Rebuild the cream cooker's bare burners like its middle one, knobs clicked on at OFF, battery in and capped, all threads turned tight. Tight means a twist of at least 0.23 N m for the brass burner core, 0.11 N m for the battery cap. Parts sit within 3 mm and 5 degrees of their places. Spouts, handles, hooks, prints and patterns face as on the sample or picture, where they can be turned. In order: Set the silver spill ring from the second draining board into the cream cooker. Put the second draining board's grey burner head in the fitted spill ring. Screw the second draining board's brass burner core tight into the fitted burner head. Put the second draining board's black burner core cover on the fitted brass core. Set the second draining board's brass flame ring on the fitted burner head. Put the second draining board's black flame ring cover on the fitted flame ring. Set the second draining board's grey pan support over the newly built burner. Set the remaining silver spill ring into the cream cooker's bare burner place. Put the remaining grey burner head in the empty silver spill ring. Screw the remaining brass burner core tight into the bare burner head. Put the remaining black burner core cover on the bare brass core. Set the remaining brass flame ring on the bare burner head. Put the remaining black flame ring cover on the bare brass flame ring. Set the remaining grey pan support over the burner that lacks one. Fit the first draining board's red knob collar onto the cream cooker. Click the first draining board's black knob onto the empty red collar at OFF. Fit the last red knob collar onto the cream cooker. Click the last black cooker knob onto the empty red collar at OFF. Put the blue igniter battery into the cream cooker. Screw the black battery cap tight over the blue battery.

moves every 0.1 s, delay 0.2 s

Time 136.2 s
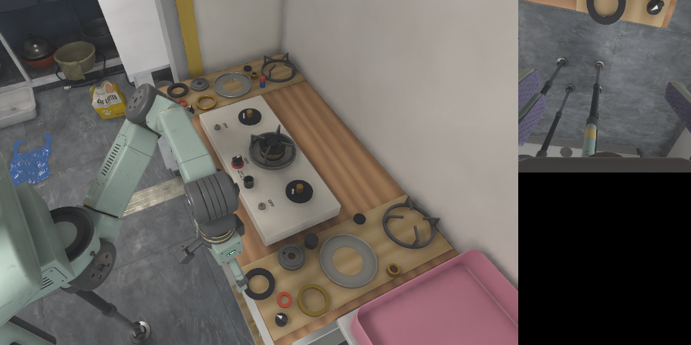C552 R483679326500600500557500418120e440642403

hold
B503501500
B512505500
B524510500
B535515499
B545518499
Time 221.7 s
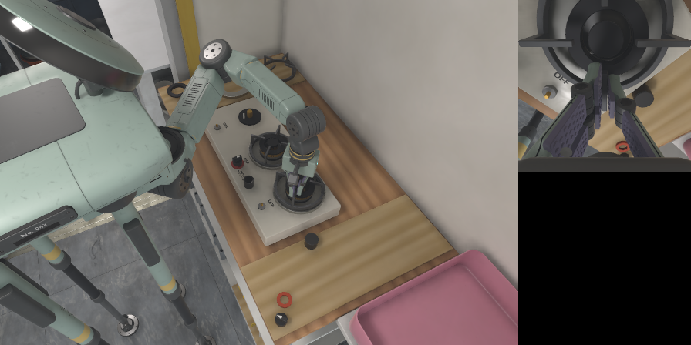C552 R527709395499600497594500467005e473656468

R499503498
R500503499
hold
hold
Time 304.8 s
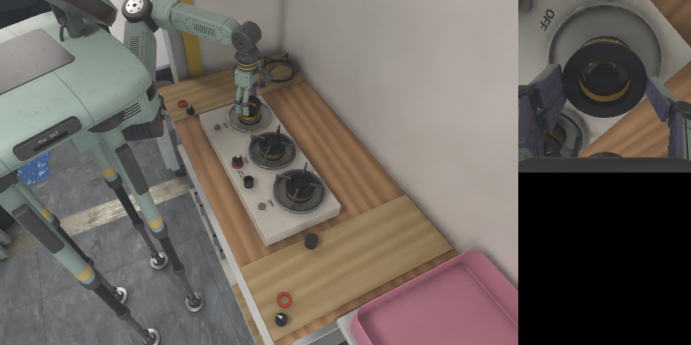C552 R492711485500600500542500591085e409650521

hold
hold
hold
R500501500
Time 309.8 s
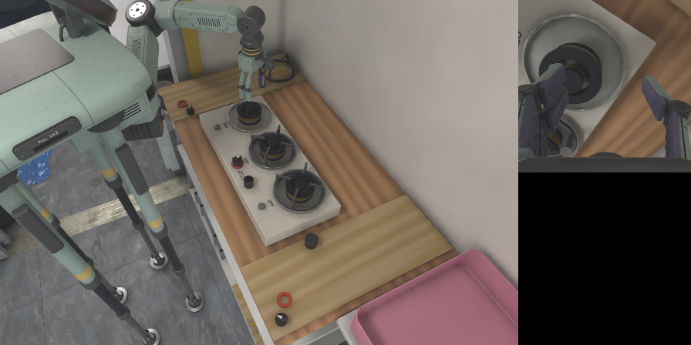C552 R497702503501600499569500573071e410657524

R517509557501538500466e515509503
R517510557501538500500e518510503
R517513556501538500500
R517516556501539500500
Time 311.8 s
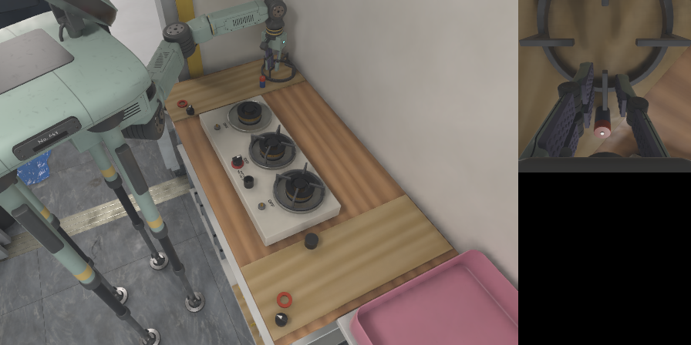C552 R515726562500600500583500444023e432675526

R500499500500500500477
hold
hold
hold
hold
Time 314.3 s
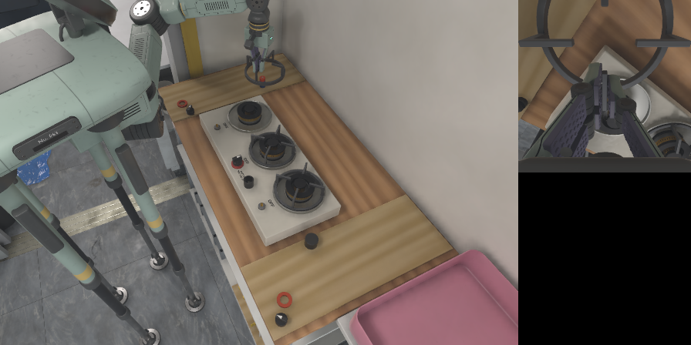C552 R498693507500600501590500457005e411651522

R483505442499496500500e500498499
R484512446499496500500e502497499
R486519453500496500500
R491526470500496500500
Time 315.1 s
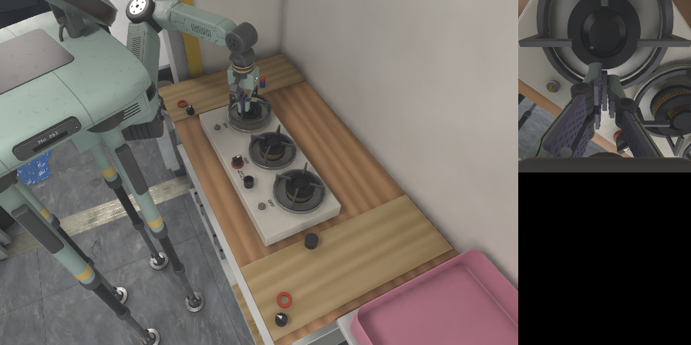C552 R488706475499600500594501466005e411651522

hold
hold
hold
R500499501499500501500
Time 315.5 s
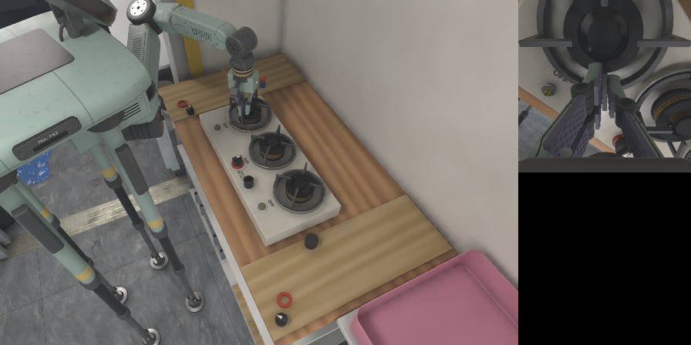C552 R488707475500600499594500467005e411652522

R500500501498500501500
R500501501
R500502501500500500500
R500502501
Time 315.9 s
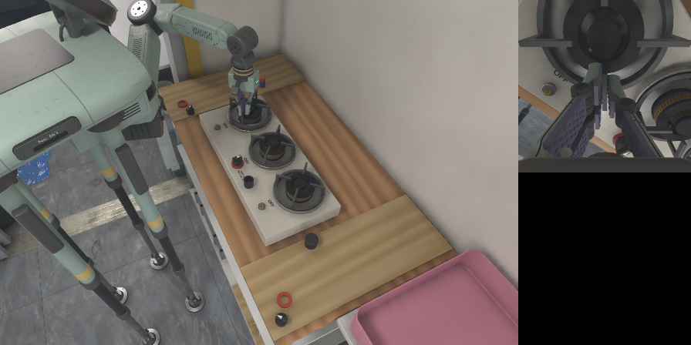C552 R488707476499600497594500467005e411653522

R501501501
R500502501
R500503500
R499503499502500499500
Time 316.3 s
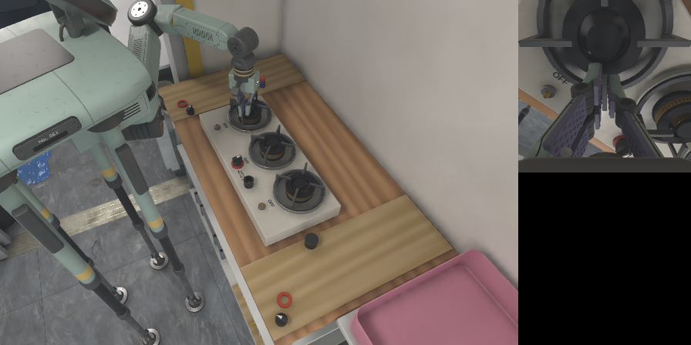C552 R489709476499600497594500467005e411654523

R499503498503500499500
R500503498503500499500
R500504499
hold
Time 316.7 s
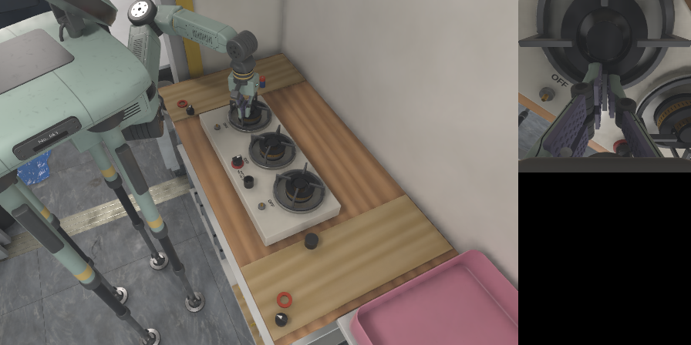C552 R488710475500600500594500467005e411653523

hold
hold
R500501500500500500512
hold
hold
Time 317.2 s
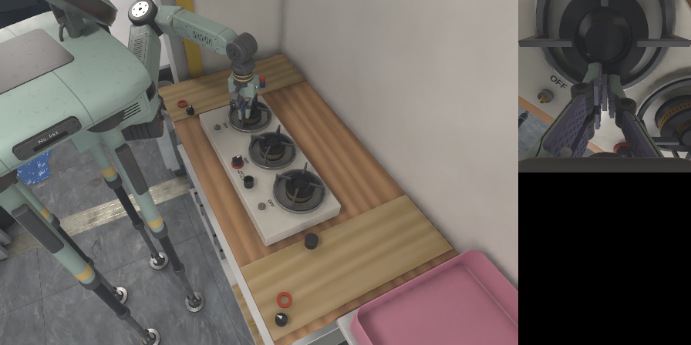C552 R488711475500600500594500467005e411653523

hold
hold
hold
hold
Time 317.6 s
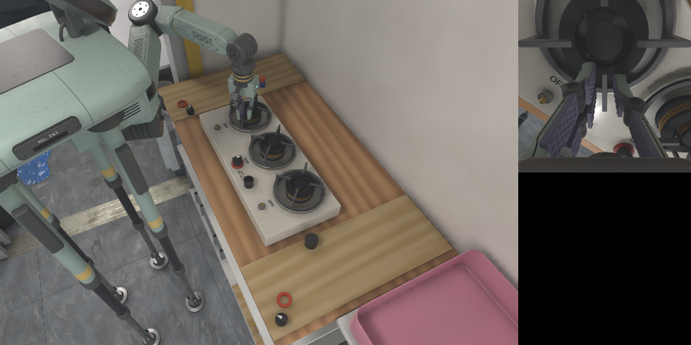C552 R488711475500600500594500467018e411653523

hold
R499488501500500500537
R495477505
R480475517
R465480529
R457487536
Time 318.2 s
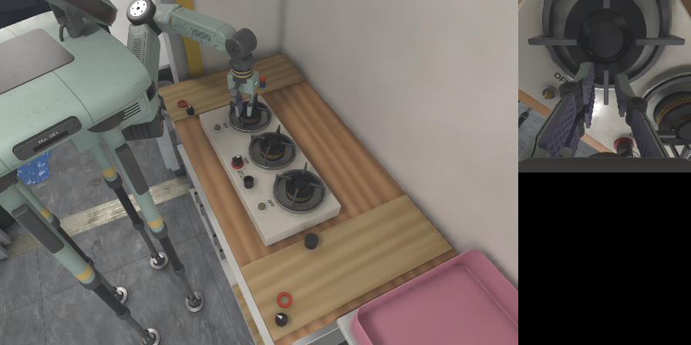C552 R485704479500600500594500467033e406652522

R456493536e443516489
R463497531e452509486
R473499523e462495483
R485500513e478491487
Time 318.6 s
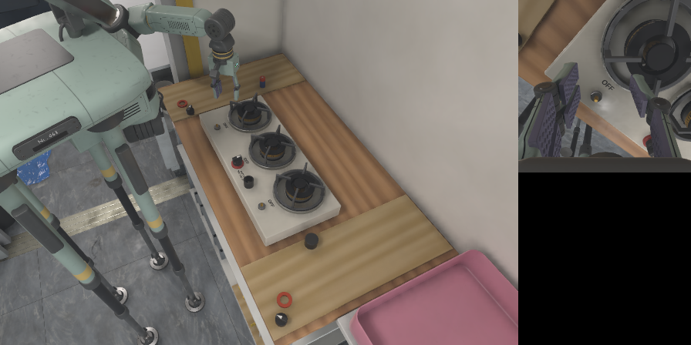C552 R467700493501600500594499467055e382658518

Re492494495
hold
R500500500
hold
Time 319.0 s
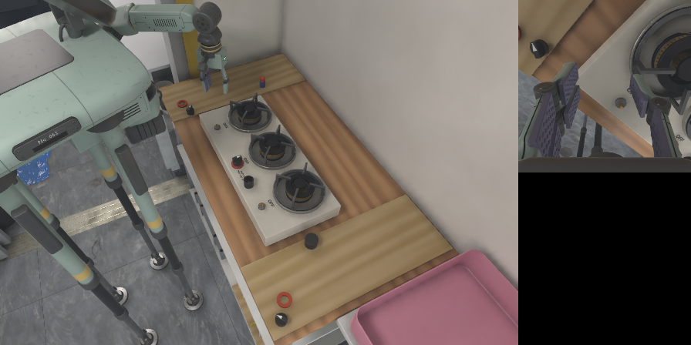C552 R464700496500600500594500467055e377656514

hold
B497502495
B487507481
B475514464
B467520452
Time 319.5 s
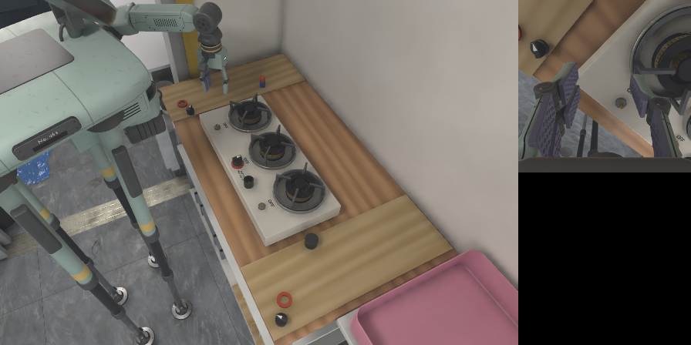C552 R464700494500600500593500464055e377655514

B466520450
R500501501 B472516459
B484509476
hold
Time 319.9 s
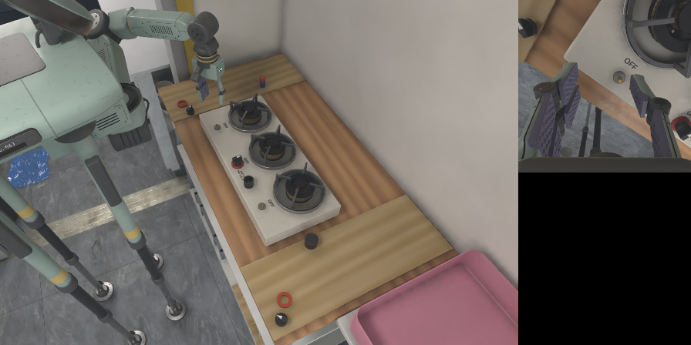C552 R460700477500600500588500452055e378655509

hold
hold
hold
hold
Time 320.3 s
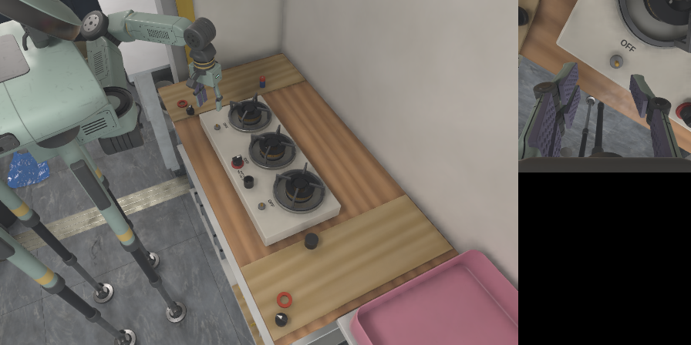C552 R461700476500600500587500451055e378656508

hold
R493502509500494500500
R484507519500486500500
R475515530500478500500
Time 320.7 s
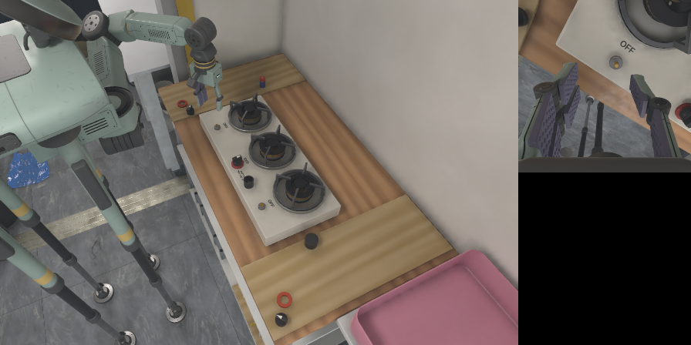C552 R459700477500600500589500454055e376656508

R468521538500472500500
R465523542500469500500
R464523542500469500500
R465524541500469500500e463509477
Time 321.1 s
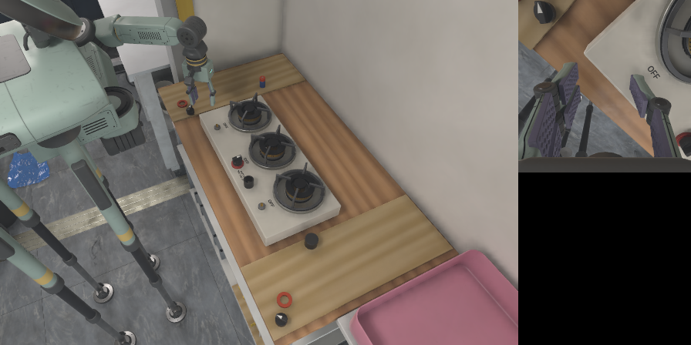C552 R449707490500600500599500484055e358662502

R466525541501469501500
R467527541501469501500
R468528539501470500500
R475526529501476500500
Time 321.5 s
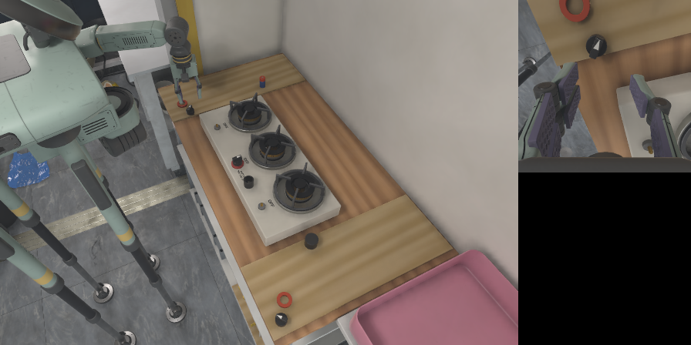C552 R432719510500600499593500535055e344667493

R484522519501482501500
R493513510501490501500
R498505504
hold
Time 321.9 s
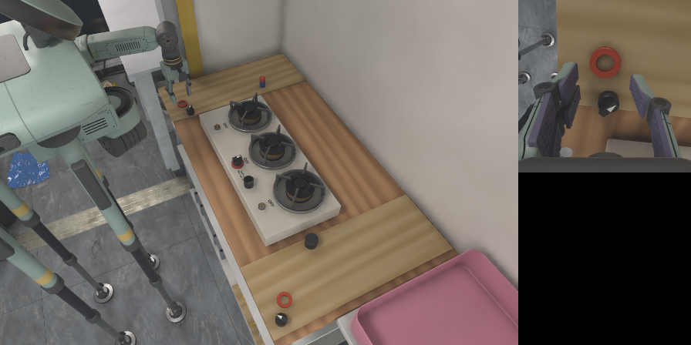C552 R424728519500600499580500560055e339671489

hold
R500508500
R500516500
R500517500
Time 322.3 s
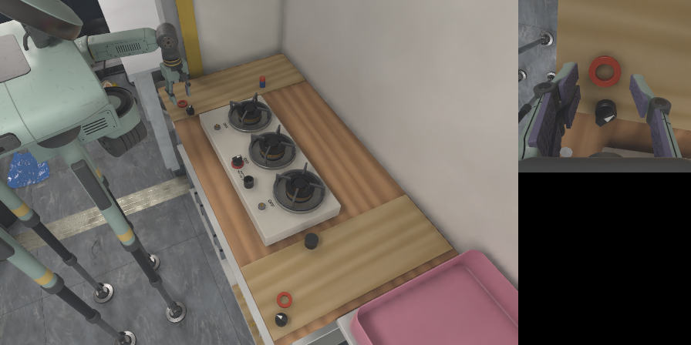C552 R424730519500600500580500560055e339671489

R501512500
R500506500
R500502500
hold
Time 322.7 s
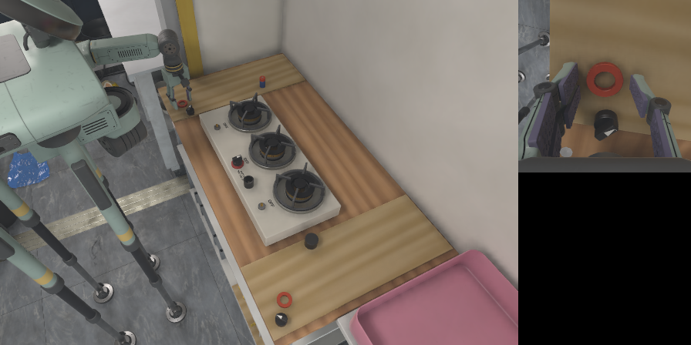C552 R424735519500600500580500560055e339674489

hold
R500500500500500499460
R500500500500500499460
R500500500500500500460
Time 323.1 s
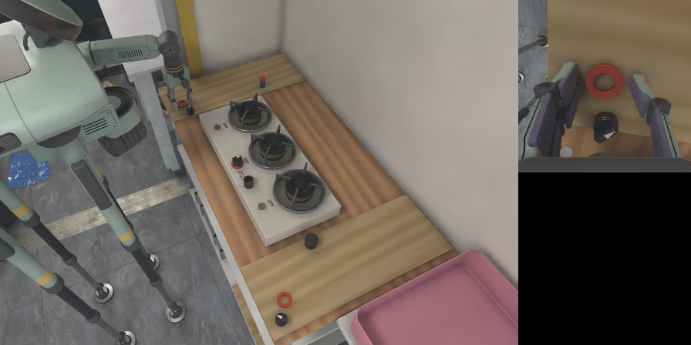C552 R424735519500600500580500560055e339674489

R500500500500500500460
R500500500500500500460
R500500500500500500490
R500500500500500500490
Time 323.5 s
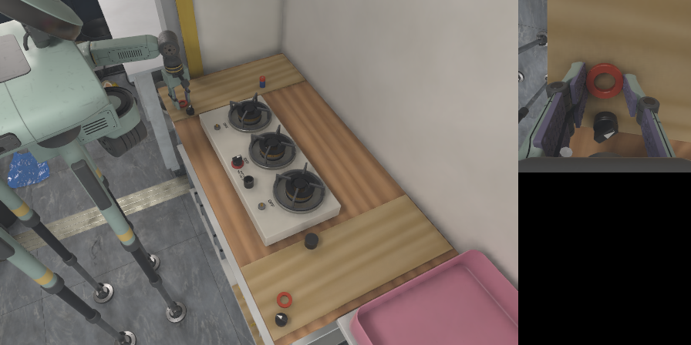C552 R424735519500600500580500560039e339674489

R500500500500500500490
hold
hold
hold
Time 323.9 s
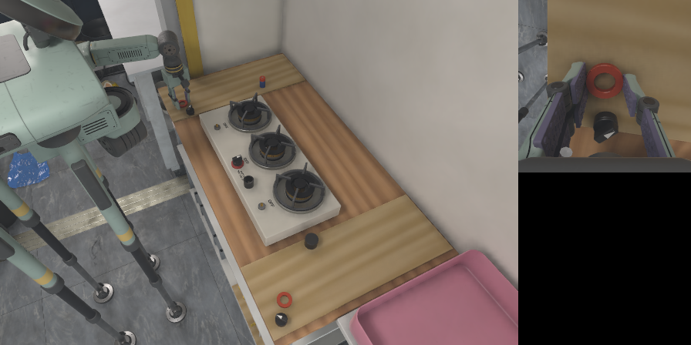C552 R424735519500600500580500560038e339674489

hold
R501488499
R503474496
R511464486500497500500
R521461475500493500500
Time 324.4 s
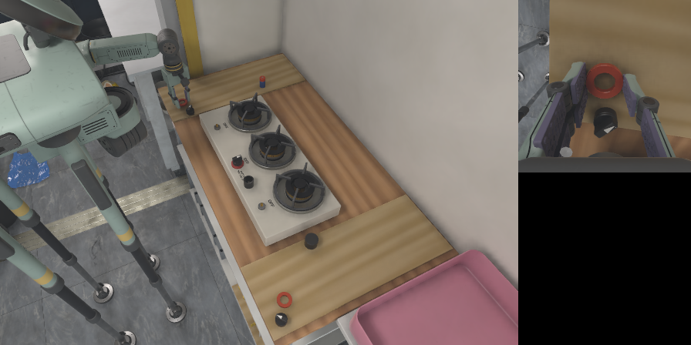C552 R425730519500600500580500560038e339671489

R529465466500490501500
R533472461499488500500
R536479458499486500500
R536484457499486499500
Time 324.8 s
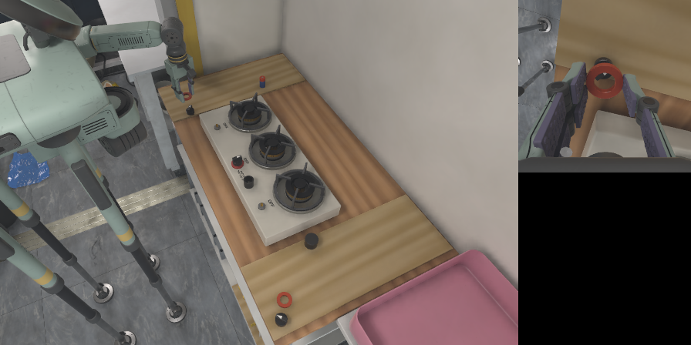C552 R436715505500600501571500570038e347660493

R537489455499486499500
R538494454499486500500e543488522
R538500455499487500500e550500526
R536506457499487499500e552506525
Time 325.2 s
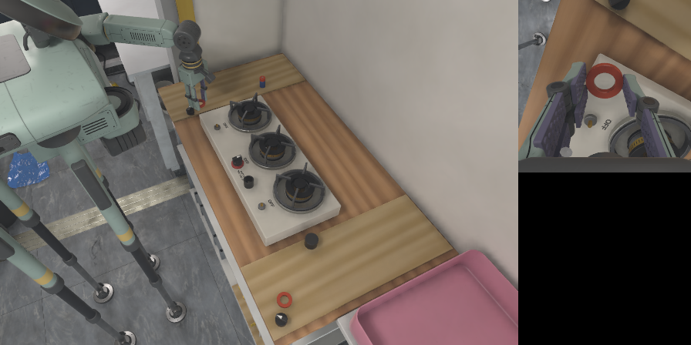C552 R454710484499600500553500585038e363651500

R526515468500489499500e540505517
R515520481500492499500
R507515492
hold
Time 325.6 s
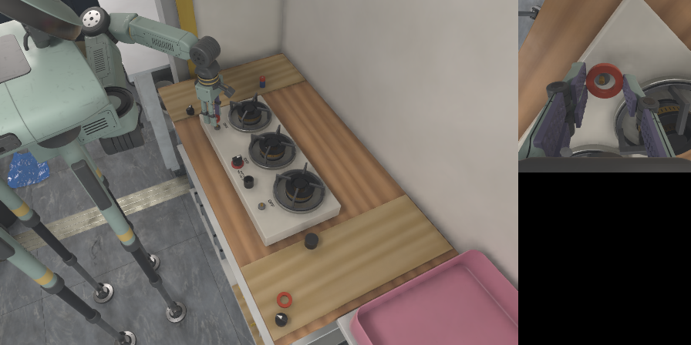C552 R463716472500600500541500591038e380652508

R500501501500499500500
R500500501
hold
R500500500
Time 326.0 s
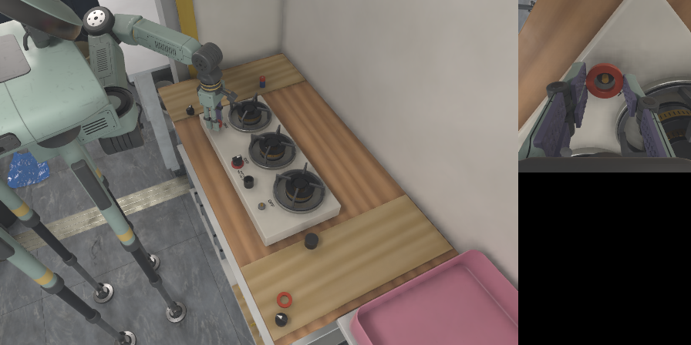C552 R464717472500600500540500592038e381652508

R500502500
R500504500
R500505500
R500505500
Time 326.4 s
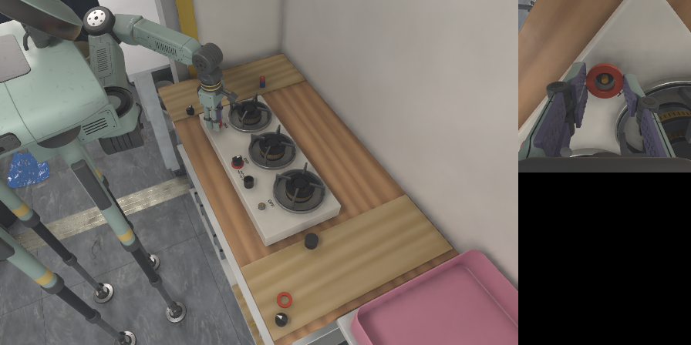C552 R464717472500600500540500592038e381652508

R500506500
R500506500
R500505500
R500504500
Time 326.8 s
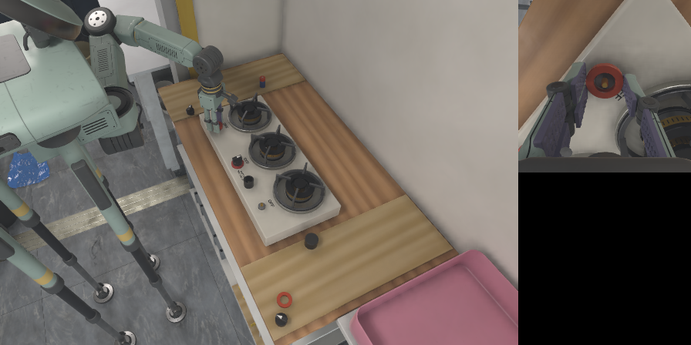C552 R464720472500600500540500592038e381653509

R500503500
hold
hold
R500500500500500500523
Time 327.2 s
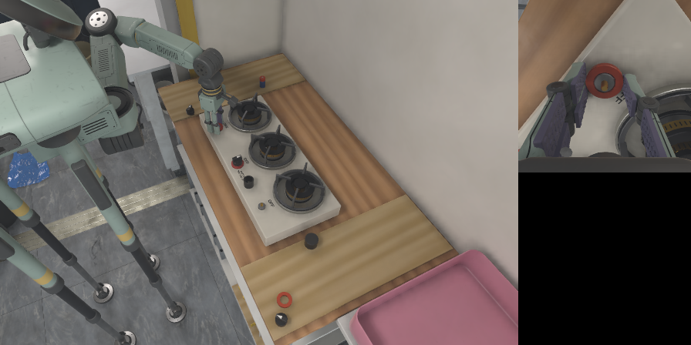C552 R464721472500600500540500592038e381654509

hold
hold
hold
hold
hold
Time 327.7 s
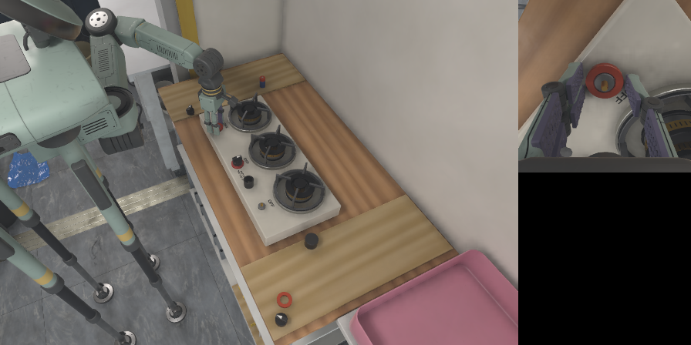C552 R464721472500600500540500592053e381654509

hold
hold
R500492500500500500464
R499482501500499500500
R494474507500491500500
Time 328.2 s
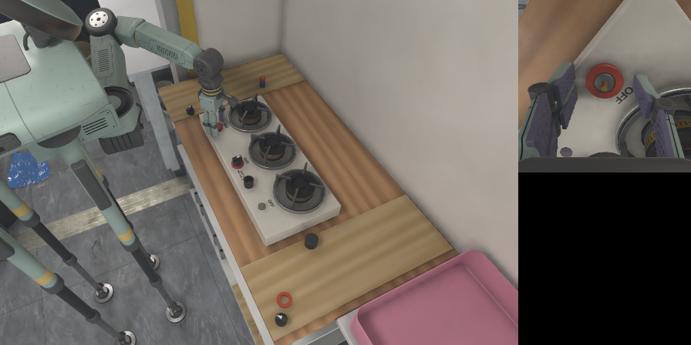C552 R464721472500600500540500592062e381653509

R489472513500480500500e481497493
R482478522500470500500e473506493
R477490527499465500500e467504488
R475498530499461501500e463497483
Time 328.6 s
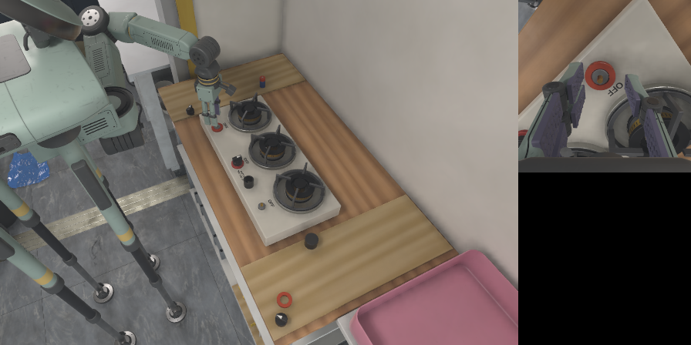C552 R460710476500600500521500598035e373652506

R475504529500461501500
R476508528501462500500
R475511529501462500500
R476514528500462500500e476511488
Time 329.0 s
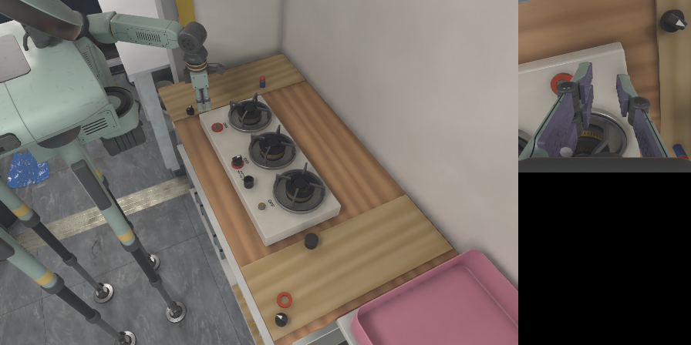C552 R450710488500600499465501594026e358651498

R477516528500462501500e479518493
R478519526500462501500
R479521524501463501500
R484520518501469500500
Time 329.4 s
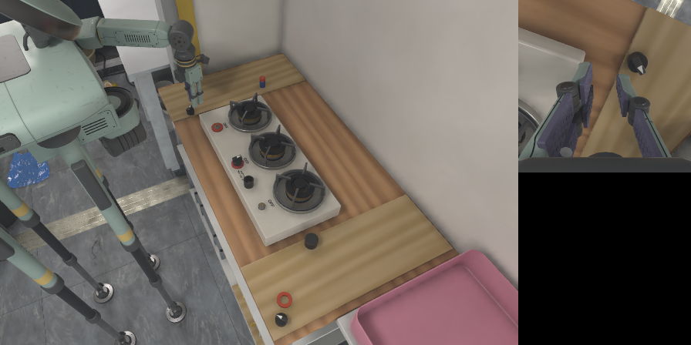C552 R439717502500600499416500554026e349655493

R491516511501478500500
R496510505500488500500
hold
R500500500
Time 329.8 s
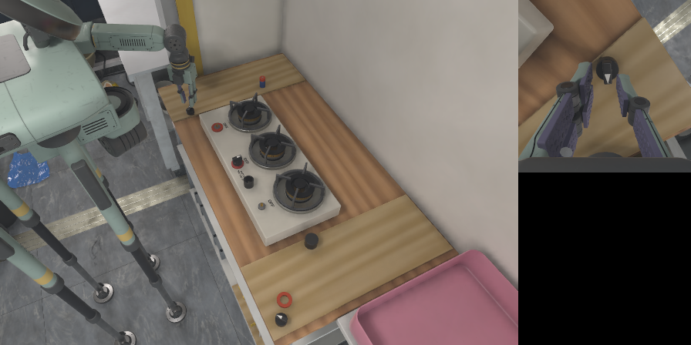C552 R434724507500600500403500523026e345655490

hold
R500502500
R500510500500502500500
R500517500500503500500
R501518500
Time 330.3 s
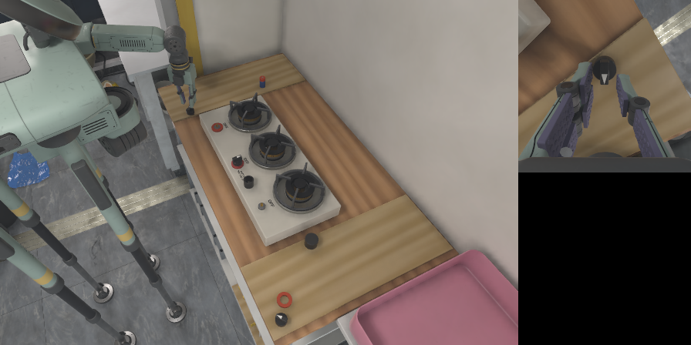C552 R434726508500600500403500523026e345656490

R500514499
R500507500
hold
hold
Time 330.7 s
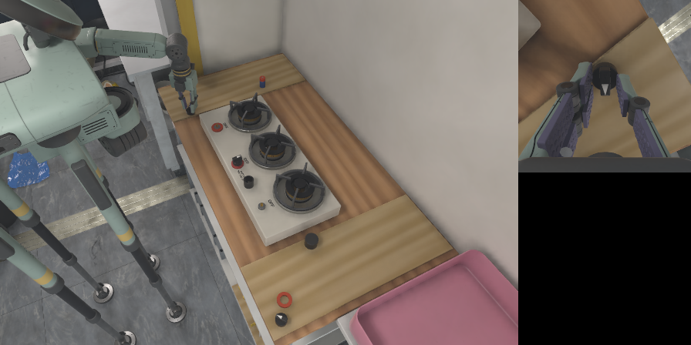C552 R434732507500600500403500524026e346659491

hold
R500500500500500500475
hold
hold
hold
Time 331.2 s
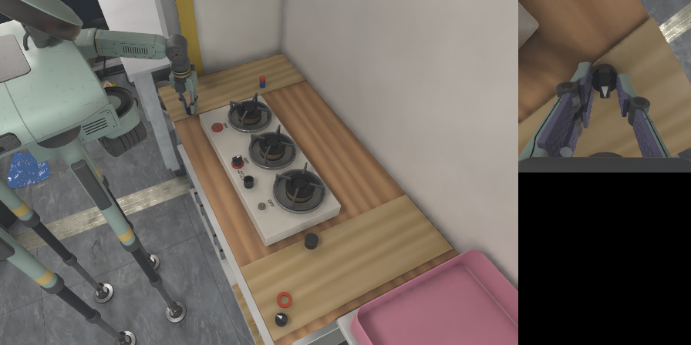C552 R434732508500600500403500524022e346659492

hold
hold
hold
hold
